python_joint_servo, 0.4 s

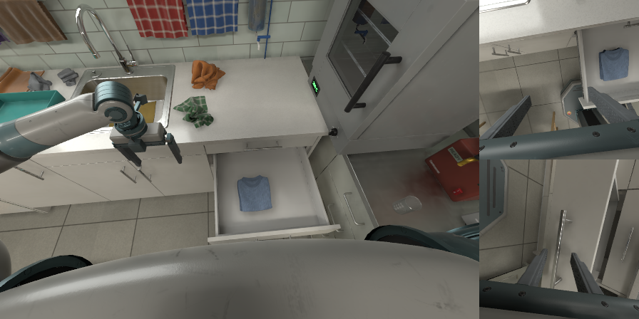R joints -14 31 -83 86 -73 -71 30, 179 -174 672, 81 1 -58, 58 1 81, 52. L joints 60 51 -70 129 73 -98 74, 455 242 1058, 0 0 -100, 0 -100 0, 128. Torso joints 901. Base. Head -5 60. Camera 119 -5 1610, 50 -4 -87, -9 -100 0
right.servo_j([-0.250, 0.540, -1.443, 1.504, -1.266, -1.238, 0.530])
right.gripper.move(0.052)
left.servo_j([1.044, 0.892, -1.222, 2.255, 1.273, -1.715, 1.284])
left.gripper.move(0.128)
torso.move(0.901)
base.move(0.000, 0.000, 0.000)
head.move(-0.086, 1.046)

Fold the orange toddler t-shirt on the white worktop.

right.servo_j([-0.305, 0.663, -1.441, 1.828, -1.241, -1.320, 0.347])
right.gripper.move(0.060)
left.servo_j([1.043, 0.891, -1.223, 2.253, 1.272, -1.715, 1.282])
head.move(-0.086, 1.043)
